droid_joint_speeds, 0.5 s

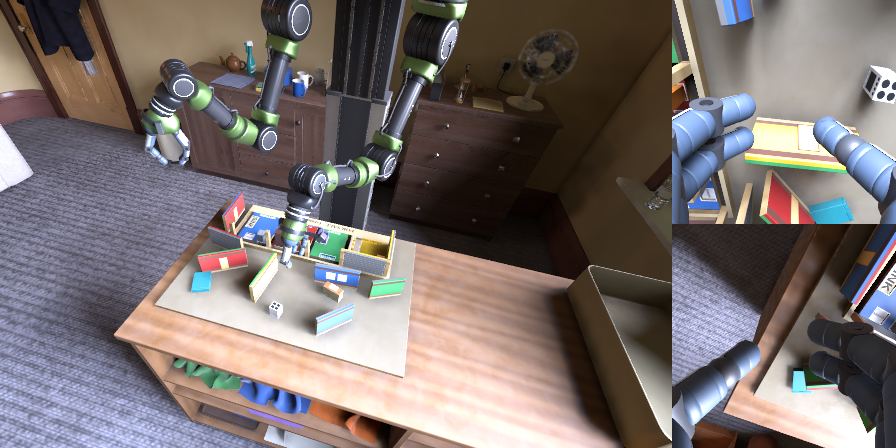R joints 21 17 124 -22 -105 -158, 490 -422 303, 0 0 -100, -56 83 0, 30, tips 0 -24 146, 12 23 146, -12 23 147. L joints -24 20 91 -9 -75 -160, 600 3 155, -5 -5 -100, 100 -8 -4, 36, tips 0 27 146, 12 -26 147, -12 -26 147. Torso joints 669. Base. Camera 1141 230 825, -72 -15 -68, -28 96 8

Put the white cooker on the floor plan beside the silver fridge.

[0.00, 0.00, 0.01, 0.00, 0.00, 0.00, 0.77, 0.000, 0.000, 0.000, 0.000, 0.000, 0.000, 0.000, 0.000, 0.000, 0.05, 0.43, -0.88, 0.01, 0.46, -0.12, 0.72, 0.000, 0.000, 0.000, 0.000, 0.000, 0.000, 0.000, 0.000, 0.000, 0.000, 0.000, 0.000, 0.000]
